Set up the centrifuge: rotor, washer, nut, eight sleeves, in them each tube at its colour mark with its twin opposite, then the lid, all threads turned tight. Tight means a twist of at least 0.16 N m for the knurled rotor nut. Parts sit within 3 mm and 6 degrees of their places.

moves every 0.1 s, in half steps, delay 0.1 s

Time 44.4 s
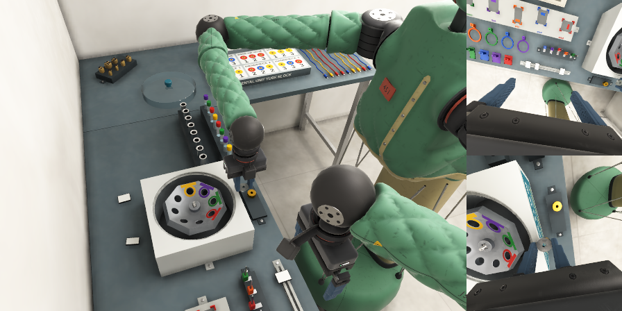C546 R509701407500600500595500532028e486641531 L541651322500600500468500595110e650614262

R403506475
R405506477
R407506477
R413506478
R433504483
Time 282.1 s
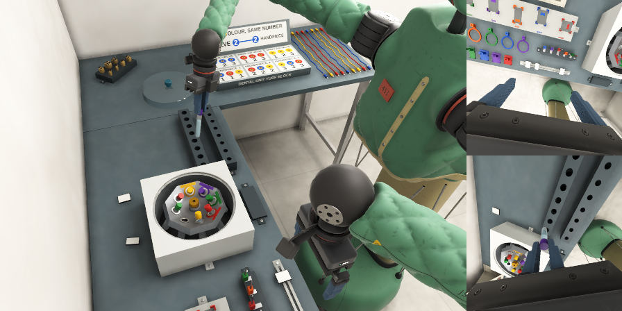C546 R476677463487597480560524576017e517614598 L541651322500600500469500595110e650615262

R504492384486490509500e439496411
R502498384488490509500e441500411
R500504384488490509500e443504405
R498502384487490511500e449506409
R500502384487490511500e453506404
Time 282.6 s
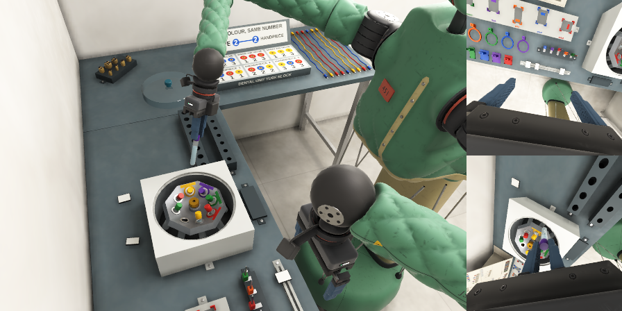C546 R476677428482593467549538578017e500612572 L541651322500600500469500595110e650615262

R500504384486490509500e455514400
R500502386488488509500e459516402
R501510396488490509500e463522408
R500528418490492507500e472530423
R497536446492496504500e481528445
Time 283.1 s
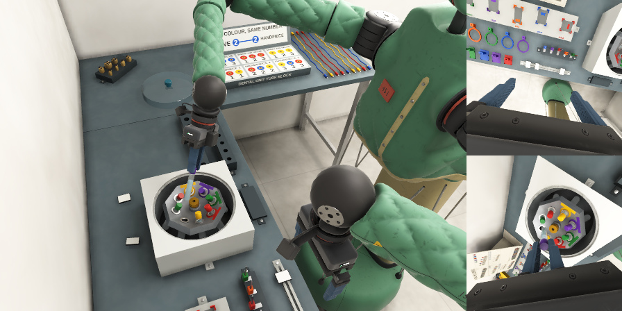C546 R476679402479588457540547578017e492614553 L541651322500600500469500595110e650615262

R497540476
R498526494
R500512502
hold
hold
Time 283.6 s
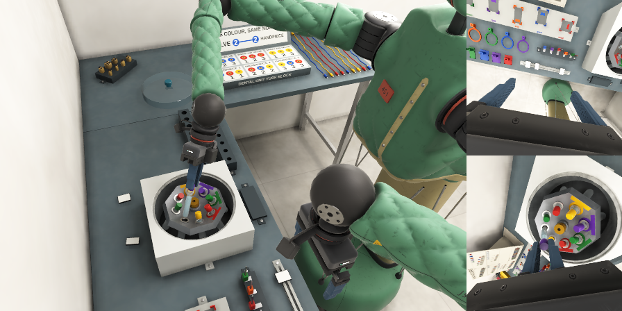C546 R475687396478587455538550578017e490618546 L541651323500600500469500595110e650615262

hold
R500498504
hold
R500498508
R500498508
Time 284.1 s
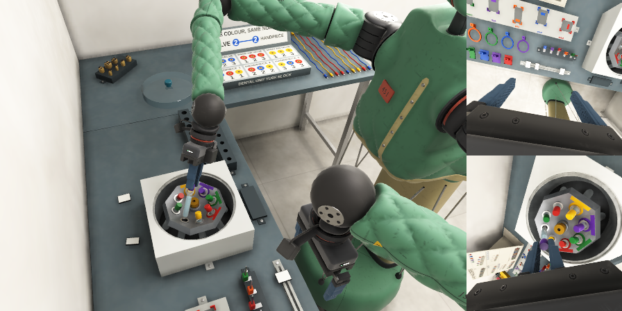C546 R475687396478587455538550578017e490618546 L541651322500600500468500595110e650615262

hold
hold
hold
R502506498
R500518494498500500500
R495532486
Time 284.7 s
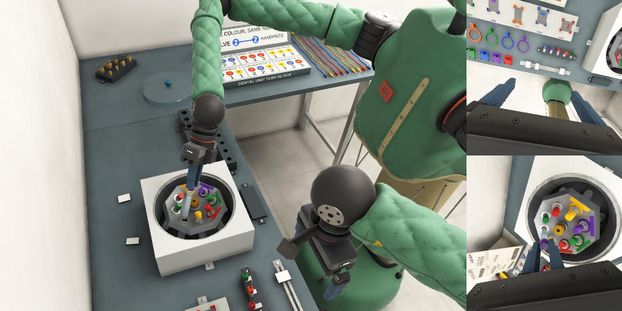C546 R475688396478587455538550578017e490619546 L541651322500600500468500595110e650615262

R489542481
R487554473
R486562469
R487554473e490530454
R491538480e492522460
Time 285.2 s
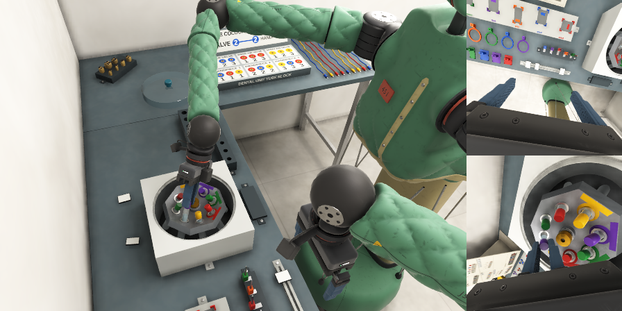C546 R471702389479586454538550577017e488627540 L541651322500600500468500595110e650615262

R496518492
R500508498500500502510
R500502502500500502505
hold
hold
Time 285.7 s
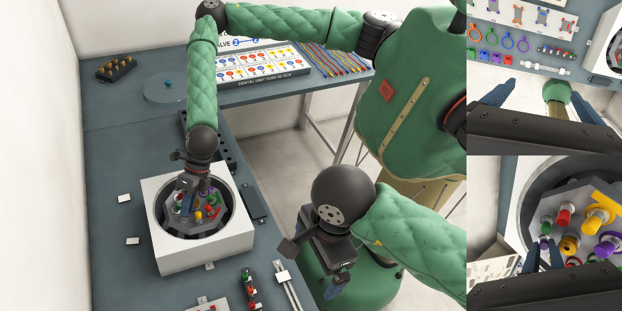C546 R470706387478586455538551577027e487629536 L541651322500600500469500595110e650615262

R502498502
hold
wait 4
R502496500
hold
hold
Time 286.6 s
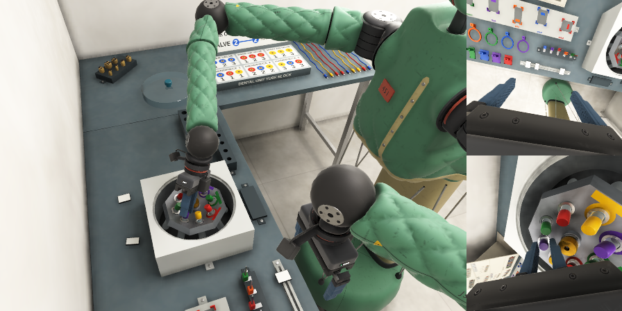C546 R470706387478586455538551577022e487629535 L541651322500600500468500595110e650615262

R502496504
L502496504
R502494504
R504484508
R507468516500500500528
R508454530
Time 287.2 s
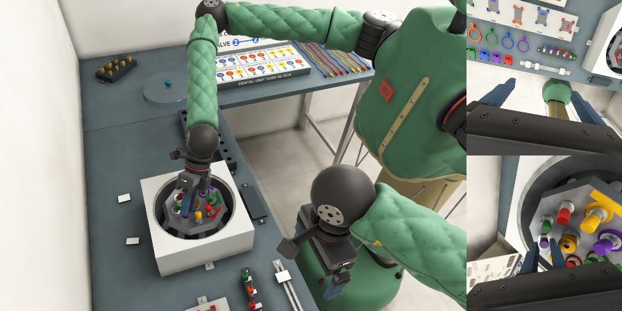C546 R471704388478586455538551577022e487628536 L541651322500600500469500595110e650615262

R504448546502500498500
R492464573504500498500
R483488595506500498500e520488571
R476502611508500496500e524494583
R476504615508500496500e526504579
